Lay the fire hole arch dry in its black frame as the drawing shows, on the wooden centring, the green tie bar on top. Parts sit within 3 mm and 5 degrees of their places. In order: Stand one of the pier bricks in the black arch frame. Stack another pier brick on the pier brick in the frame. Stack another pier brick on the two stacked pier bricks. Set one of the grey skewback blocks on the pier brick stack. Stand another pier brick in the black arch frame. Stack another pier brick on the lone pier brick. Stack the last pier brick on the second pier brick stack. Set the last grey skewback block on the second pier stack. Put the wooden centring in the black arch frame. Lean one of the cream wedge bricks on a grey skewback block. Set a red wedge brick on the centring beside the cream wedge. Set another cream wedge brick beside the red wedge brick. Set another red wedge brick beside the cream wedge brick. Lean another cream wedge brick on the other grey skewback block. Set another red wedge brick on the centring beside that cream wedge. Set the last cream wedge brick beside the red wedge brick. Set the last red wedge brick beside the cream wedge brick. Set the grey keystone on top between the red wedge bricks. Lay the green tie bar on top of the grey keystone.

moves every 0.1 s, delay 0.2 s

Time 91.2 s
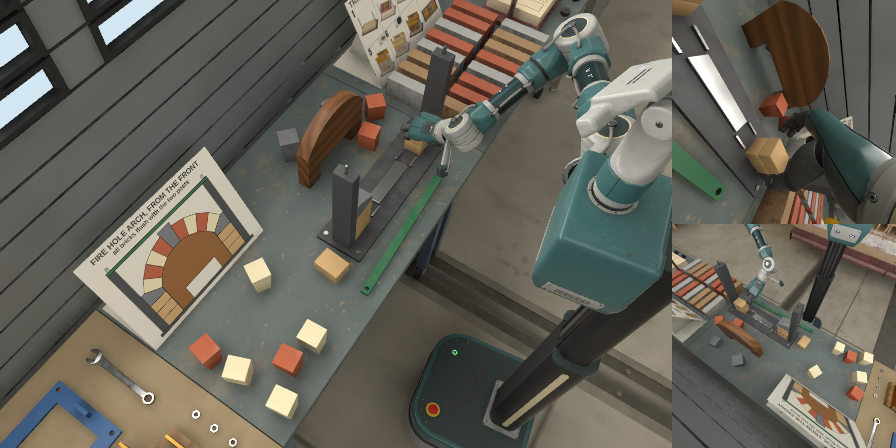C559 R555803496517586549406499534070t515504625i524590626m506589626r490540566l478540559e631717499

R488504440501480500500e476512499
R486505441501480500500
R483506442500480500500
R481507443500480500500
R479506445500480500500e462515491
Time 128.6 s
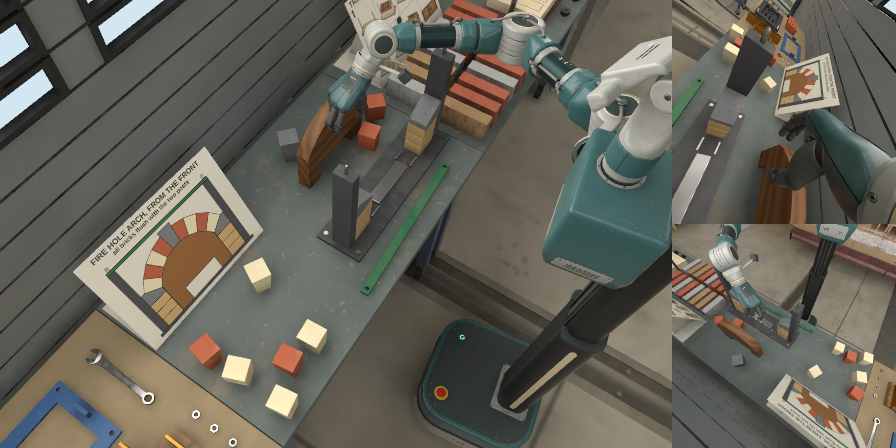C559 R502768484498600502425500434053t515513624i524581626m506581625r490540566l479539560e601721504

B497513500
hold
hold
hold
hold
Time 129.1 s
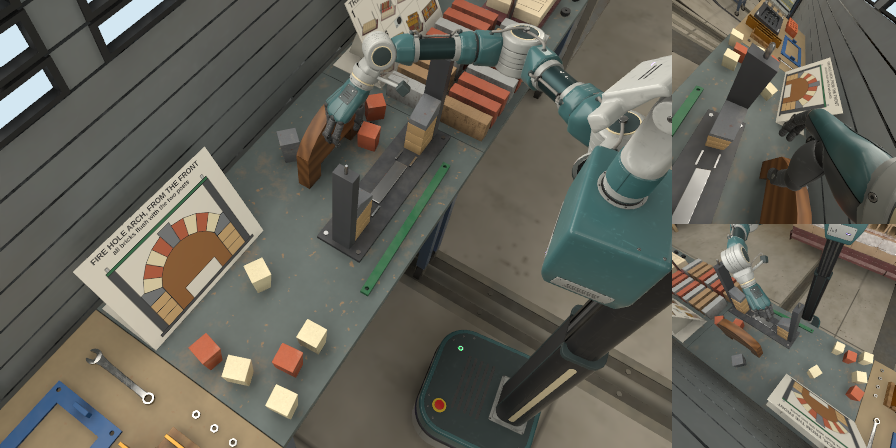C559 R501768478498600502425500434053t515513624i524581626m506581625r490540566l479539560e599721498

hold
R499496508501503500500
R499495520501507500500
R500497519501513501500
R502500507501518501500
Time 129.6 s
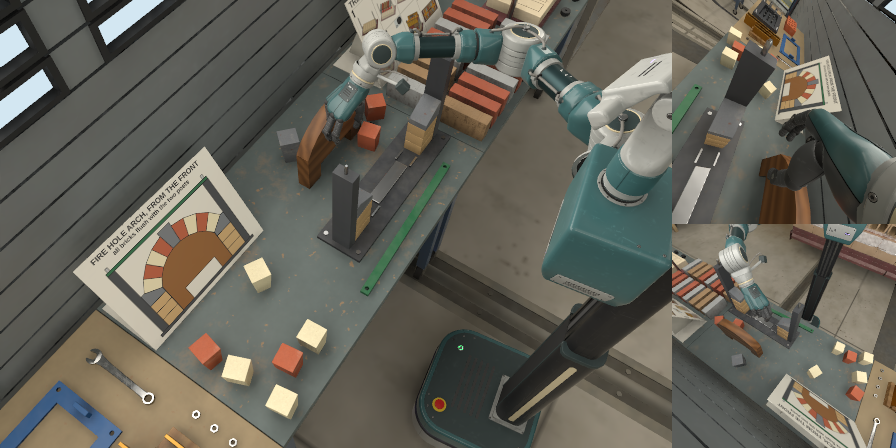C559 R501767482498600503422500438053t515513624i524581626m506581625r490540566l479539560e600721498

R500500499501520501500
R496498499502520501500
R492496502502520502500
R491496505503520501500
R491496508503520501500e494494499
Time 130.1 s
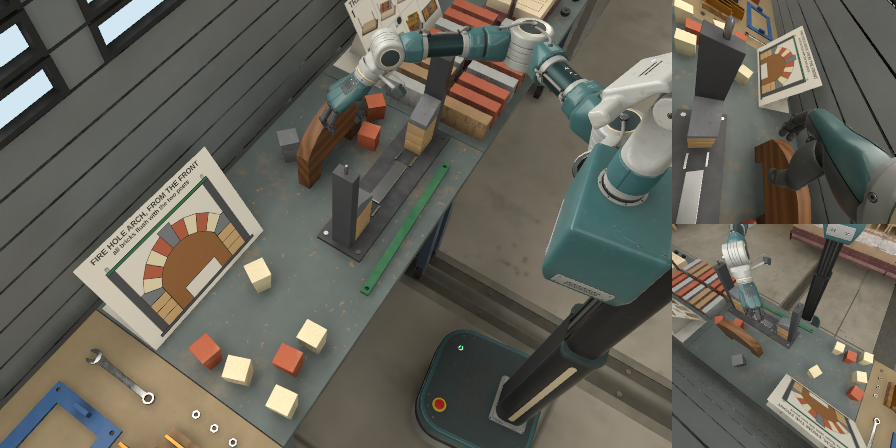C559 R499766485498600505406500467053t515513624i524581626m506581625r490540566l479539560e603719500

R490495509503520501500e493492499
R490496512503520501500
R491498515503520500500
R492501519503520500500
R493503521504520500500
